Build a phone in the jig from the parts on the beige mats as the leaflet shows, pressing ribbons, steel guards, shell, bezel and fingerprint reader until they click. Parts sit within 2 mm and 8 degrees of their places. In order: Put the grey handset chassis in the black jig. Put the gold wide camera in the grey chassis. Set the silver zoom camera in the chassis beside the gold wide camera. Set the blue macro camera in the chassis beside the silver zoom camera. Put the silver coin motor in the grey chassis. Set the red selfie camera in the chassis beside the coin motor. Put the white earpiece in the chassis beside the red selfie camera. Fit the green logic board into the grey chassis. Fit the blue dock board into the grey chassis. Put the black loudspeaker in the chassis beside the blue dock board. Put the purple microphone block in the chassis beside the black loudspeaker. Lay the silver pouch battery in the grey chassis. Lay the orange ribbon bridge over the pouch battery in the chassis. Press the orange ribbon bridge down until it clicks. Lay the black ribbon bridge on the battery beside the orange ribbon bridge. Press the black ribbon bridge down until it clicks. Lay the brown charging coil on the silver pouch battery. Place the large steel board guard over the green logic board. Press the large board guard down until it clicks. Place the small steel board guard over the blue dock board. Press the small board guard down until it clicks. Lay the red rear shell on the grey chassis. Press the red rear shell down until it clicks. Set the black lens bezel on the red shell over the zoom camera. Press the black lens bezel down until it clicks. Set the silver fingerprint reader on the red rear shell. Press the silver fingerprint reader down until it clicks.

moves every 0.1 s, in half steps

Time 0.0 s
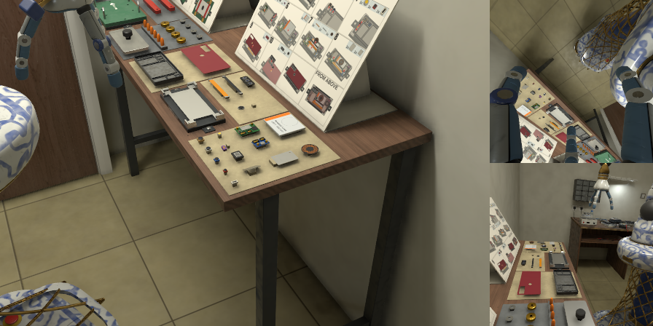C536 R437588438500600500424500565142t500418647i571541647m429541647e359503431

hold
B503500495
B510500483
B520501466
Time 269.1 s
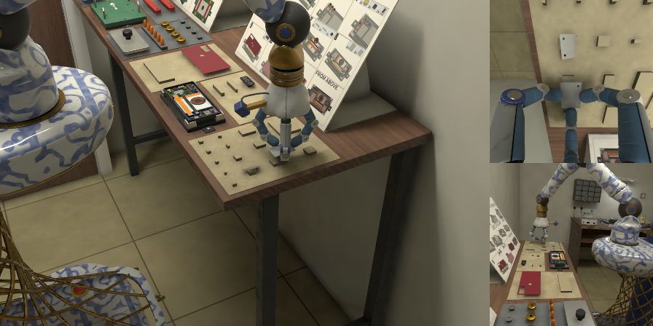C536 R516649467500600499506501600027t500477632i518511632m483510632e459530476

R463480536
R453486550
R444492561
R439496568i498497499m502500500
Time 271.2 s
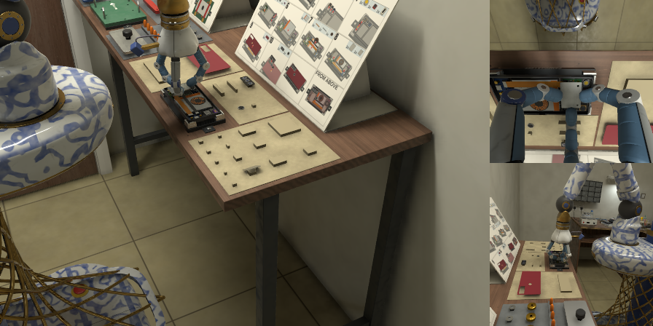C536 R463648524500600499507501600027t500477632i518511632m483510632e428514506

hold
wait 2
R500504500
R500508500
R499510502
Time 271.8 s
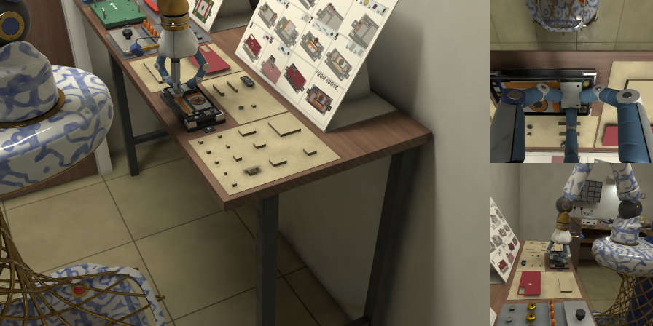C536 R463649524500600499507501600027t500477632i518511632m483510632e429514507

R499506502
hold
R500500500
hold
hold
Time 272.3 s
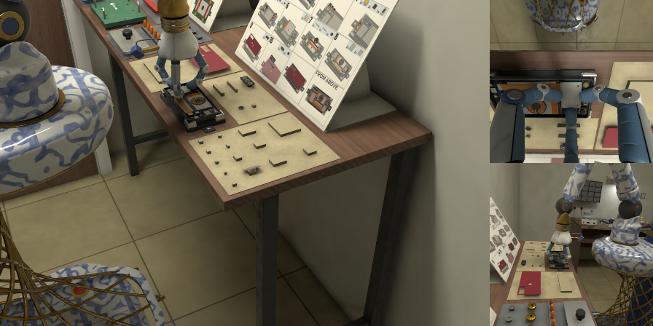C536 R463650525500600499507501600027t500477632i518511632m483510632e429515507

Ri498499499m502499499
Rt500499500i502501500m498501500
Rt500495500i505503500m493504500
Rt500494500i507503500m492505500
Rt500495500
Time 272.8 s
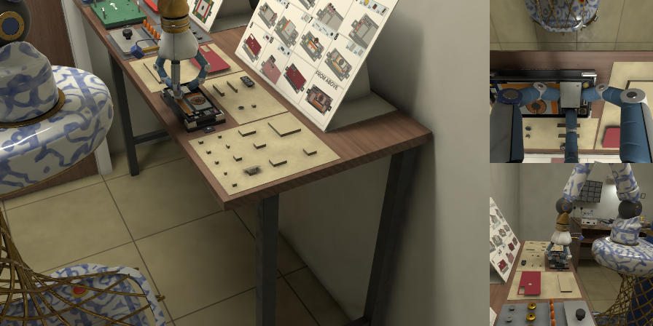C536 R463650525500600499507501600038t500472632i523513632m477513632e429515507

hold
hold
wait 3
R500494500
R500490500i498499500m502499500
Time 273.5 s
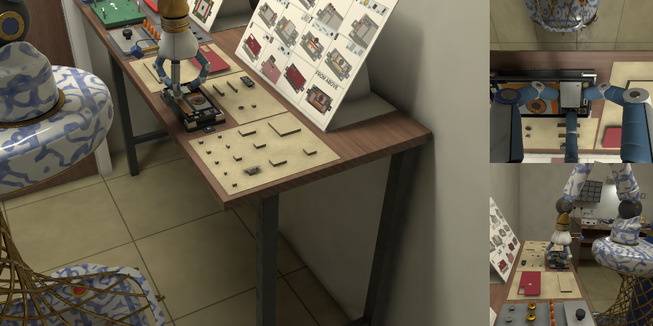C536 R463649525500600499507501600042t500471632i525514632m475515632e429515507

R499492497t500502500i496498500m504498500
R497498497
R497500497t500506500i496498500m504498500
R496500498i496498500m504498500
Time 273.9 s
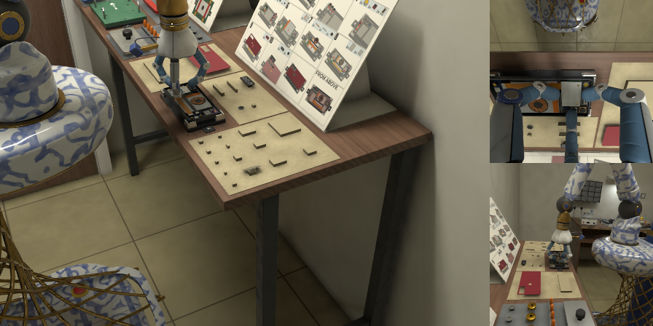C536 R462648524500600499507501600035t500473632i521512632m479513632e428514506

R496500498t500504500i496498500m504498500
R496500498t500503500i496498500m504497500
R497500497t500503500i496498500m504497500
R497500497t500504500i496498500m504497500
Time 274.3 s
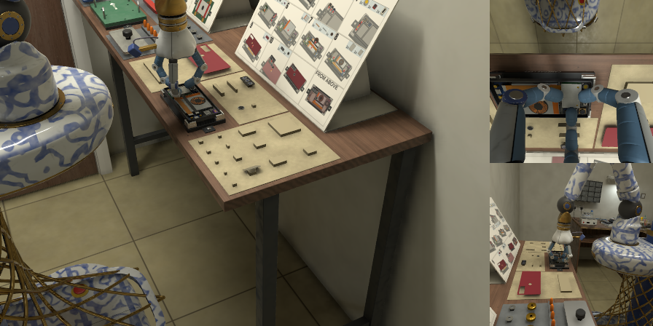C536 R462648524500600499507501600024t500478633i517510632m483510632e428514506

Rt500504500i496498500m504498500
Rt500504500i496498500m504498500
Rt500504500i496498500m504498500
Rt500504500i496498500m504498500
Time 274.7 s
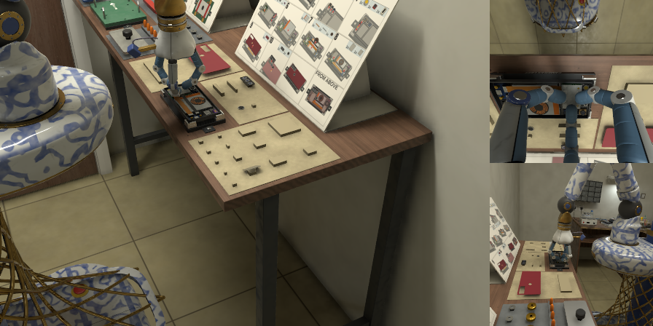C536 R461648524500600499507501600014t500483633i512507632m488507632e428514506

Rt500504500i496497500m504498500
Rt500505500i496497500m504498500
Rt500505500i496497500m504497500
Rt500505500i496498500m504497500
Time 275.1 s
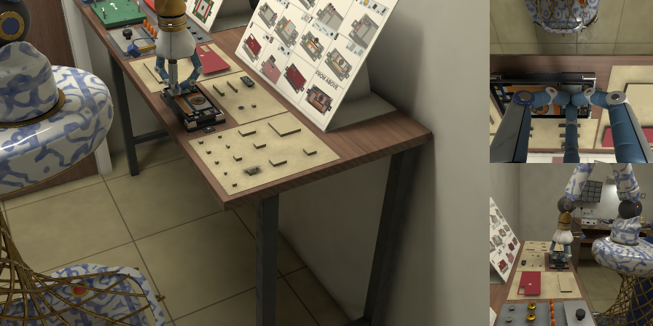C536 R461648524500600499507501600003t500489633i508504633m492505633e428514506

Rt500505500i496498500m504497500
Rt500505500
R500502500t500502499i497499498m503499498
R500506500t500503497i495497496m505497496
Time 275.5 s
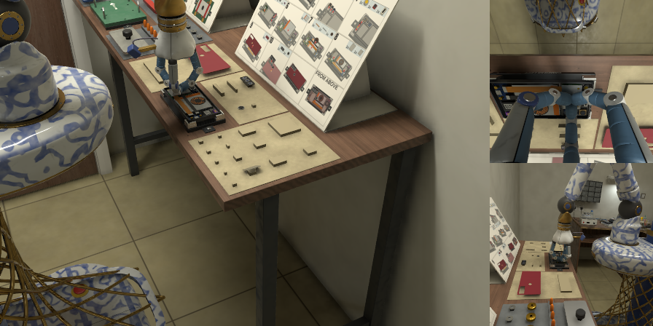C536 R461649524500600499507501600000t500492634i507504634m493504634e428514506

R500510500t500503497i494497496
R500510500502502501500
R498512499t500505497i493497496m506497496
R498516499500500500500t500507496i491495494m509495494
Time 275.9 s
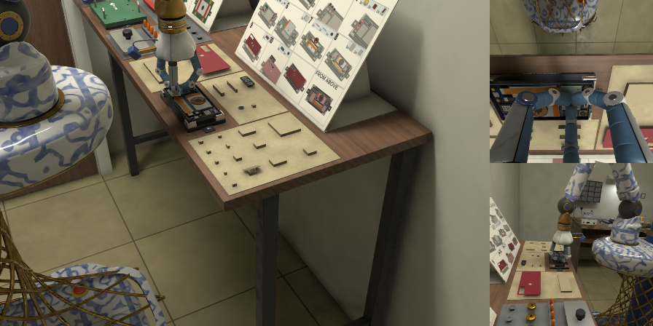C536 R461649524500600500508500600000t500492633i507503633m493504633e429514506

R498518499i490495494m510495494
R498520499t500507496
hold
hold
R498510499
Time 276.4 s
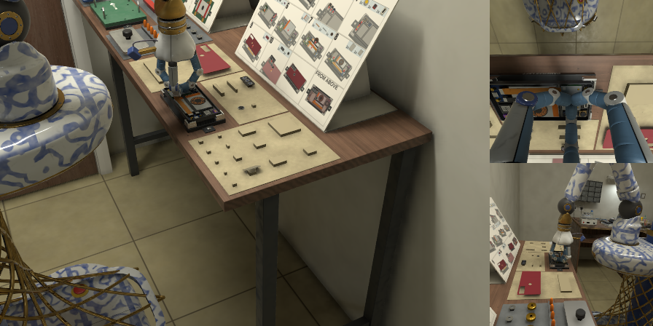C536 R461650524501600500507500600000t500492632i507503632m493504633e429514506

R498500499i490495494
R498490499
R498484499
R501486498m509494493
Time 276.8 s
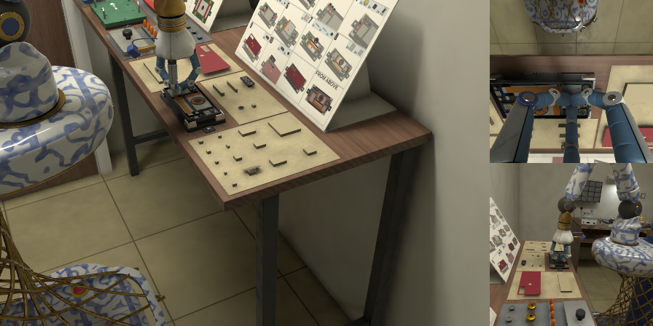C536 R461648524500600499507501600000t500492633i506502633m494504633e428513505

hold
hold
hold
R502492496496496500500
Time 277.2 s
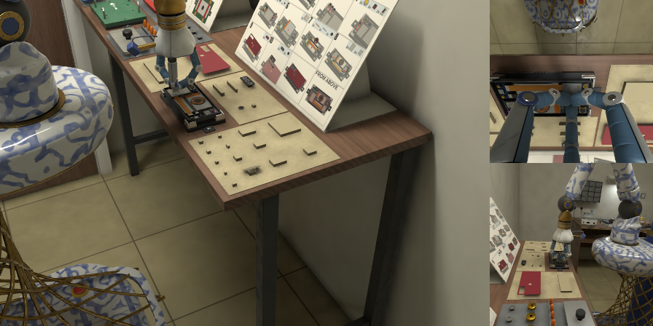C536 R461647524500600499507501600000t500492633i506502633m494504633e427513505

R506484492491492501500
R515482476488486502500t500503498i495498497m504497497
R527486457486484503500i496498498m503497497
R539492438484484502500t500497499i502501499m498500498
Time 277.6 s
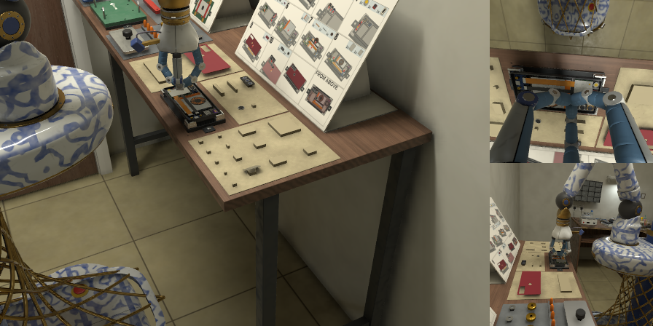C536 R464644518499600492498508600000t500492633i506503633m494504634e426512505

R544496425483482499500t500487501i512507500m488506499
R550498417483482499500t500481499i518511499m482510499e517508501
R552500411483484499500t500484500i516510500
R555500410483484499500
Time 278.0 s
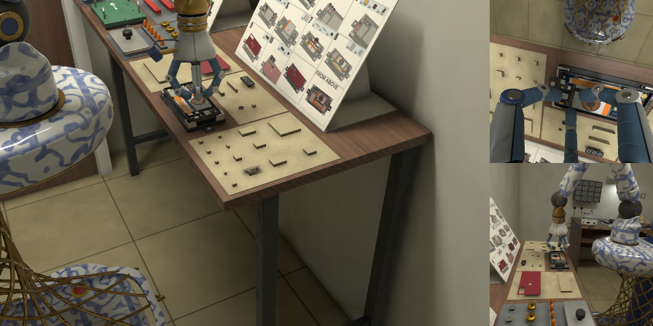C536 R474643501501598480486519597032t500475633i521511632m479511632e430514504

R555500410482482497500
R555500410482482497500i501501500m499501500
R553502410482482497500
R554502408484484496500
